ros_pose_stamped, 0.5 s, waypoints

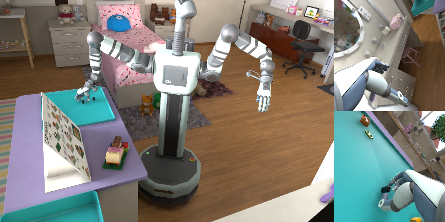R 115 -598 794, 0 -1 -100, 31 -95 1, 14, tips 14 21 90, 14 58 91, 5 37 62, -8 34 55. L 324 458 1041, 0 0 -100, -100 0 0, 81, tips 13 10 103, 18 -89 104, 3 -90 105, -11 -90 102. Base. Camera 1516 100 1688, -84 -8 -53, -14 99 6
right_pose: {position: {x: 0.1153, y: -0.5984, z: 0.7941}, orientation: {x: 0.988, y: 0.156, z: -0.002, w: 0.005}}
right_gripper: {position: 0.0139}
right_thumb: {thumb_x: 0.0140, thumb_y: 0.0208, thumb_z: 0.0903}
right_index: {index_x: 0.0141, index_y: 0.0579, index_z: 0.0915}
right_middle: {middle_x: 0.0050, middle_y: 0.0366, middle_z: 0.0624}
right_ring: {ring_x: -0.0083, ring_y: 0.0341, ring_z: 0.0552}
left_pose: {position: {x: 0.3239, y: 0.4578, z: 1.0413}, orientation: {x: 0.707, y: -0.707, z: -0.001, w: 0.001}}
left_gripper: {position: 0.0806}
left_thumb: {thumb_x: 0.0126, thumb_y: 0.0103, thumb_z: 0.1033}
left_index: {index_x: 0.0177, index_y: -0.0890, index_z: 0.1043}
left_middle: {middle_x: 0.0033, middle_y: -0.0895, middle_z: 0.1053}
left_ring: {ring_x: -0.0106, ring_y: -0.0901, ring_z: 0.1021}
base: {forward: 0.0000, left: 0.0000, turn_left: 0.000}

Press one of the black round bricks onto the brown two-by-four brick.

right_pose: {position: {x: 0.1153, y: -0.5984, z: 0.7921}, orientation: {x: 0.987, y: 0.158, z: 0.001, w: 0.004}}
right_gripper: {position: 0.0080}
right_thumb: {thumb_x: 0.0150, thumb_y: 0.0251, thumb_z: 0.0904}
right_index: {index_x: 0.0153, index_y: 0.0519, index_z: 0.0914}
right_middle: {middle_x: 0.0060, middle_y: 0.0366, middle_z: 0.0622}
right_ring: {ring_x: -0.0083, ring_y: 0.0342, ring_z: 0.0553}
left_pose: {position: {x: 0.3236, y: 0.4584, z: 1.0411}, orientation: {x: 0.707, y: -0.707, z: 0.000, w: 0.001}}
base: {forward: -0.0003, left: -0.0005, turn_left: 0.000}
